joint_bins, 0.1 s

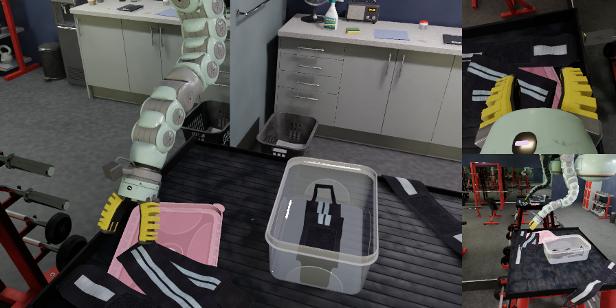R joints 4 -8 -7 25 -7 -12 170, 525 23 94, 65 0 -76, 1 -100 1, 57. Torso joints 1214. Camera 1013 417 628, -80 -31 -52, -36 93 0

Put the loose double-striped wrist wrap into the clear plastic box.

135 126 123 126 120 135 127 163 128
